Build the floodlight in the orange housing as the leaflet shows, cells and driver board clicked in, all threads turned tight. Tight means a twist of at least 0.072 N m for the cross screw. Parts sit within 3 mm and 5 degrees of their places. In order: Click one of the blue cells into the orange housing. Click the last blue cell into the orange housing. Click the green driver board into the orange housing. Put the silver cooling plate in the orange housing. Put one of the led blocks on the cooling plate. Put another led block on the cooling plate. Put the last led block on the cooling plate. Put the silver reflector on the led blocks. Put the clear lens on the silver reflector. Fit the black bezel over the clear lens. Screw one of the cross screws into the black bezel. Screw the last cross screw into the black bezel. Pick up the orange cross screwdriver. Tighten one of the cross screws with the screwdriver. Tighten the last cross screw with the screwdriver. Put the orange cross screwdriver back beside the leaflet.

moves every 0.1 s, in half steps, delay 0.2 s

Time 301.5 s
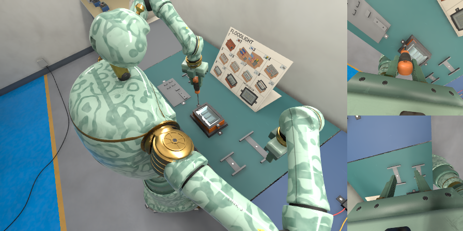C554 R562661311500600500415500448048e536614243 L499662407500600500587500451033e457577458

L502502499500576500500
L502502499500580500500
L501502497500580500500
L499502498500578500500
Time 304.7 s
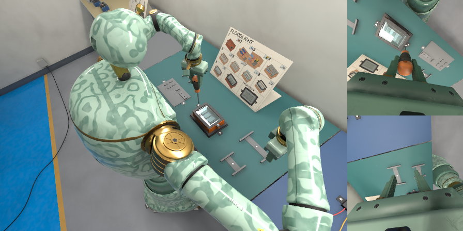C554 R562661311500600500415500448048e536614243 L500657404501600500416500555033e460604465

L522500470500412500500e529474473
L520500469499412498500e527470470
L520500469499412498500e524464469
L520500469499412498500
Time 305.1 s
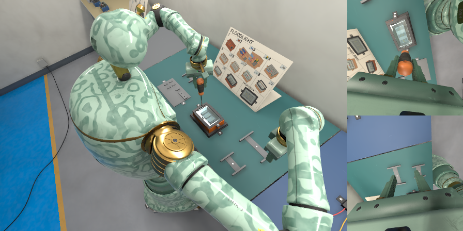C554 R562661311500600500415500447048e536614243 L504657398500600501400500493033e466596459

L520500469497412499500
L522500470497412499500
L522500470500414500500
L521500468500412500500
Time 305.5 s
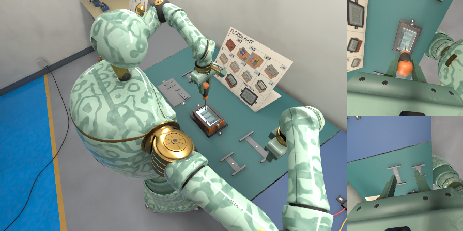C554 R562661311500600500415500448048e536614243 L508657392500600501421500438033e471588452

L520500469499412498500
L520500469499412498500
L520500469497412499500
L520500469499412498500
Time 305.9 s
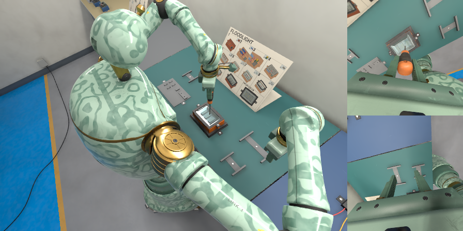C554 R562661311500600500415500448048e536614243 L514658384500600501485501401033e476580442

L521500468499412498500
L521500468499414498500
L519500472499420498500
L515502478499434498500
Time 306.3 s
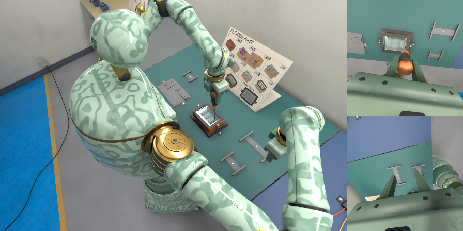C554 R562661311500600500415500448048e536614243 L519658377500600500550500413033e478573430

L510504485497454499500
L505502493498476501500
hold
hold
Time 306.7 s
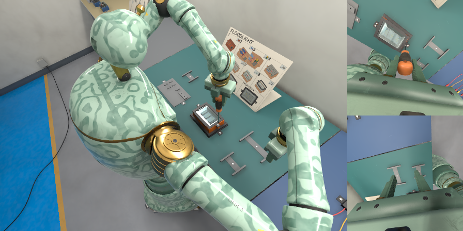C554 R562661311500600500415500447048e536614243 L522659373500600500582500443033e480569421

L497500499
hold
L495502496
L494504492
L494504492
L494504494501500497500
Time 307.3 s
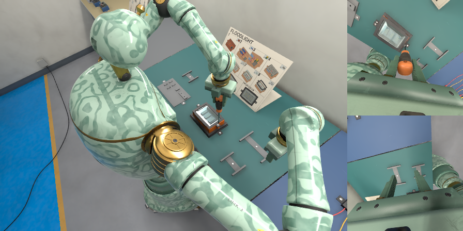C554 R562661311500600500415500448048e536614243 L522659373499600500583500444033e480569421

L497504499
L499506503500500500500
L499506503
L501504502
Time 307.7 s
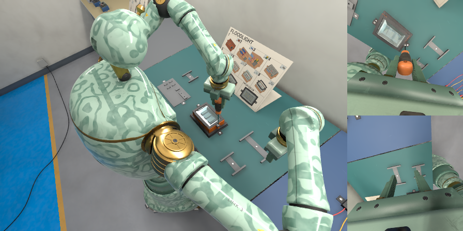C554 R562661311500600500415500448048e536614243 L521660371501600500583500444033e480569420

L500504500
L498506501
L499506503
L500498500
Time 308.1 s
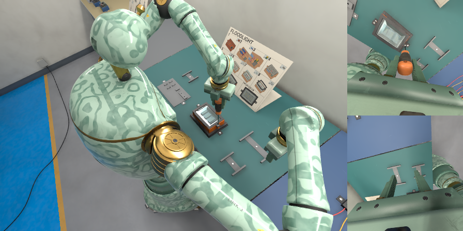C554 R562661311500600500415500448048e536614243 L521662372500600500583500444033e481570420

hold
hold
hold
hold
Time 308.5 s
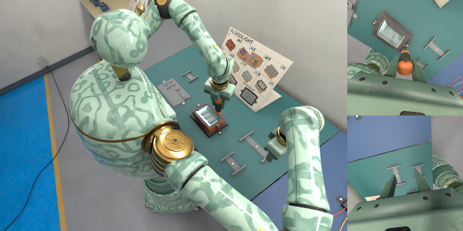C554 R562661311500600500415500448048e536614243 L521662372500600500583500444033e481570420

hold
L498502501
L498504501500504500500
L500502500500532500500
L500502500500564500500
L500502500500576500500
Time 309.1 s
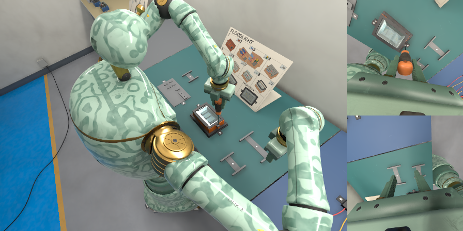C554 R562661311500600500415500448048e536614243 L521662372500600500582500443033e481570420

L499502498500578500500
L499502498501580502500
L499502498501580502500
L499502498501580502500
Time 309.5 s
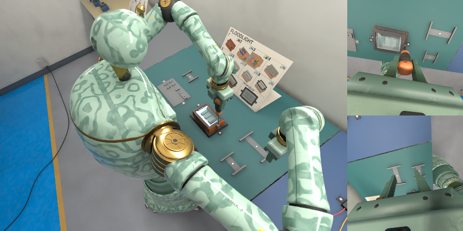C554 R562661311500600500415500448048e536614243 L521662372501600500543499410033e483576425

L499502498501580502500
L497502499501578502500
L497502499501578502500
L497502499501580502500
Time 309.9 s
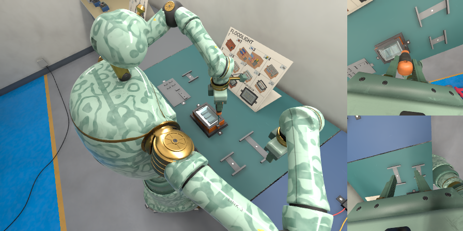C554 R562661311500600500415500448048e536614243 L522662371501600500483500401033e485584429

L497502499501580502500
L495502498501578502500
L495502498501580502500
L495502498501580502500
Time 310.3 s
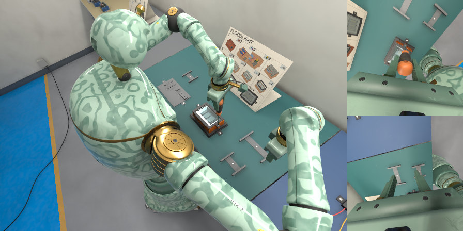C554 R562661311500600500415500448048e536614243 L522662371500600500431500428033e486591432

L495502498499578503500
L495504498499578503500
L495504498499580503500
L493504499499580503500
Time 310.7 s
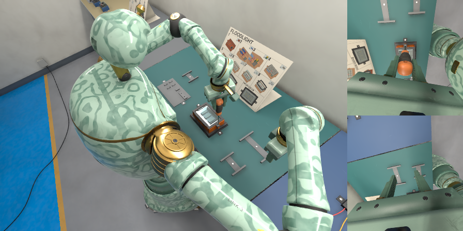C554 R562661311500600500415500448048e536614243 L521662370501600500402501479033e486598433

L493504499499580503500
L494504501500580504500
L494504501502580504500
L494504501502580504500
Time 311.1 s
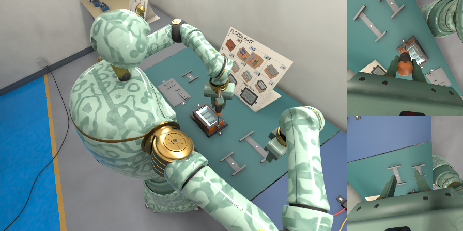C554 R562661311500600500415500448048e536614243 L521662370501600500408501538033e487605434

L494504501502576504500
L498498501500496500500
hold
hold
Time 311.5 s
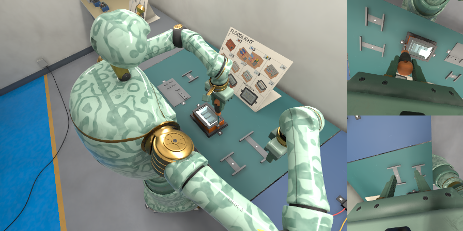C554 R562661311500600500415500448048e536614243 L521662370501600500439501579033e487611434

hold
hold
L500502500
L500504500500502500500
L498504501500508500500
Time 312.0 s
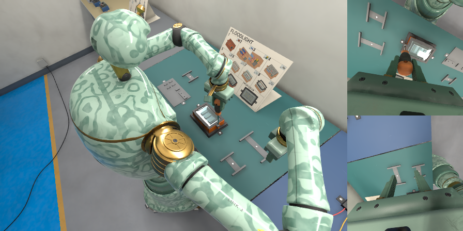C554 R562661311500600500415500448048e536614243 L521662371501600500432501573033e487609435

L498504501500516500500
L498504501500518500500
L498504501500518500500
L498504501501520502500
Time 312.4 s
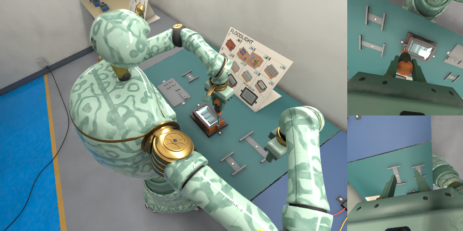C554 R562661311500600500415500448048e536614243 L521662371501600500438501578033e487610435

L498504501501520502500
L498504501500518500500
L500498500500498500500
hold
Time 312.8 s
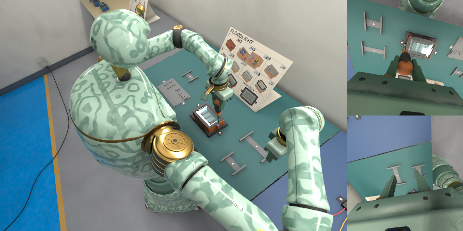C554 R562661311500600500415500448048e536614243 L521662371501600500447501585033e487611435

hold
hold
hold
R486498525506500503500 L497478504498496501500
R473498555513500507500 L495460507496488505500
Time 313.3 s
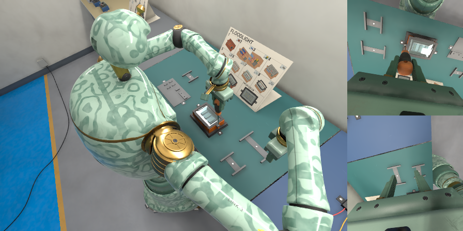C554 R562661311500600500415500448048e536614243 L521662371501600500447501584033e487611434

R463498579517500511500 L493480522486464512500
R455498594522500515500 L491510534476440519500
R450496606525500516500 L490524541469430523500
R450496606524500515500 L490522541467430520500
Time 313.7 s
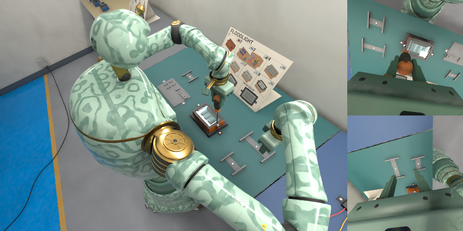C554 R557661321496600508415500448048e540616248 L520657373497600495436502577033e485607438

R451494603525500514500 L492514540467428515500
R451494603526500515500 L497506540465428512500
R451494603526500515500 L499502541463428506500
R451494603526500515500 L502500542462430500500
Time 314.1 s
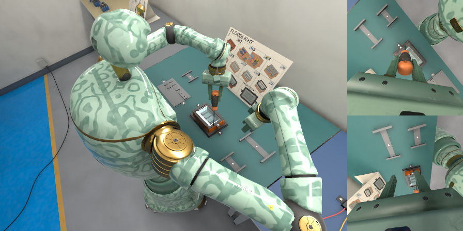C554 R547660344484595525415500448048e547622259 L518662382493594467405503531033e474616453

R451494603526500515500 L503496544463432495500
R451494603526500515500 L503496544465434494500
R454498600524500515500 L503496535472446495500
R455506594522500511500 L503498523481462494500
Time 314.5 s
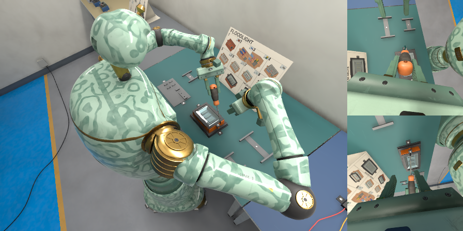C554 R536659367473587542415500447048e551630274 L519662391517581444403503476033e454625467

R462524577515502508500 L501500511491480496500
R469538557509502504500 L499498503
R476542540
R482538530
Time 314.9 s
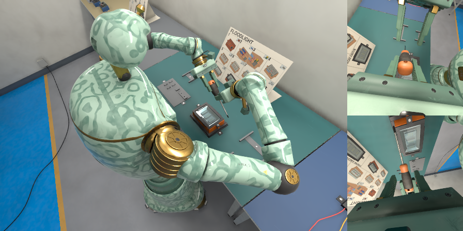C554 R526661387466577554415500447048e551640288 L519662396537571440415501447033e441630471

R491522516
R496508505500500500460
R499502498500500500460
R499500498500500500470
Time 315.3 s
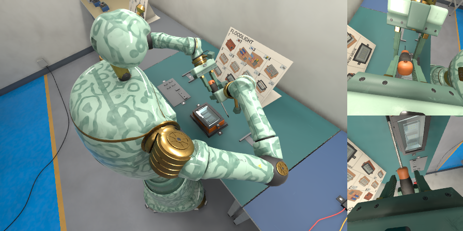C554 R522669394466576555415500448048e549646294 L519662396538571441415501447033e441630471

hold
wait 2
L500498500498500501525
hold
R500500500502500499500
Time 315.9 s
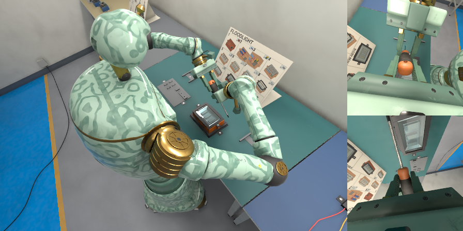C554 R522669394466576555415500448029e549646294 L519662396537571440415501447033e441630471

hold
L493490508
L483472523
L468460542503498501500
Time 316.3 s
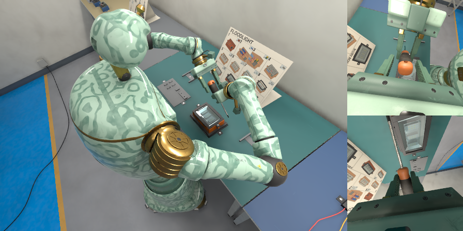C554 R523669394466576556415500448029e549646294 L519662396537571440415500448058e441630471

R497498499 L451460561505496504500
R511504494495490496500 L437476573510492510500
R534512486490470490500 L428502577513486516500
R558522478483448482500 L424518577515482519500
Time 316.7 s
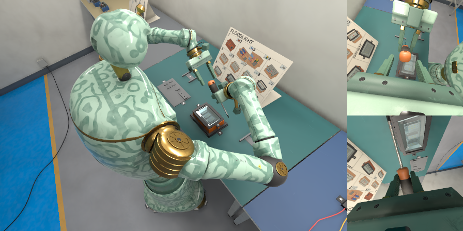C554 R523669394466576556415500448029e549646294 L514656403537572441416500446058e432624475

R580528471480432475500e515466549 L420524579519482522500
R594532468478422468500 L418526580519484522500
R600534467483418464500 L419526578519484522500
R603534467488418461500 L417524578519482522500
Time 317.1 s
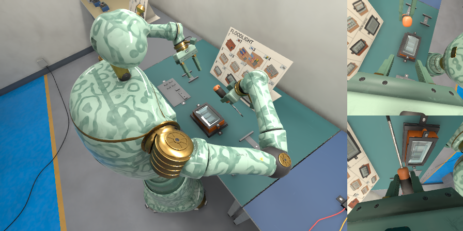C554 R534674390460585533439502421029e552640300 L497657422534583455424496436058e413618478

R606532468494418460500 L417524578519482522500
R606532470501420459500 L417524578518482520500
R605536475505420459500 L417524578519482522500
R592546480507432462500 L416524579519482522500
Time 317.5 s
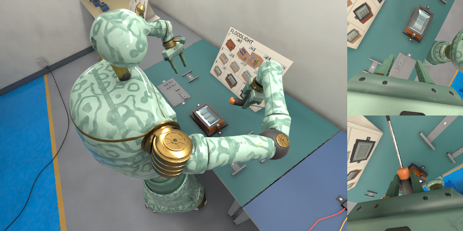C554 R557681383473596503498503400029e552635311 L479662440525592471433495426058e396613476

R566558487506450474500 L416524581519482522500
R539566493505470484500 L417522578519482522500
R519570497 L417522578519482522500
R506568499502498495500 L428518568517486518500
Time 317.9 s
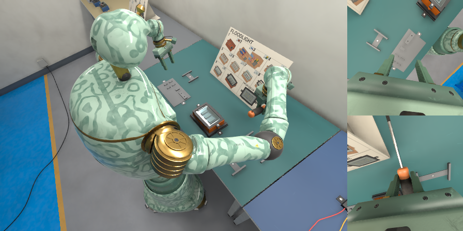C554 R576691378496600499547501412029e550641312 L461667457514598486445496417058e382610470

R500566500 L443514551512488514500
R500562500 L463510533507492510500
R500558500
R498540501 L495500503
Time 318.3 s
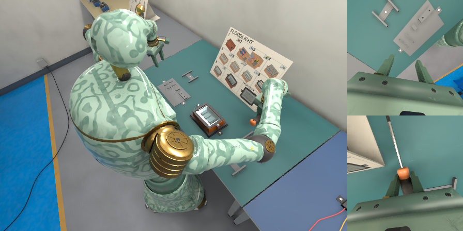C554 R578706378499600500552500414029e546648313 L446671471503600498455500411058e374607466

R499518498
R500502500
L500500500
hold
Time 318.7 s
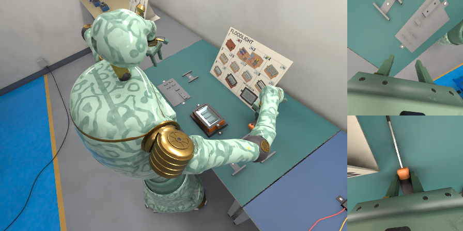C554 R578715378500600500552500414029e544651314 L444671473500600499456500410058e373606465

R500500500500500500521
hold
hold
hold
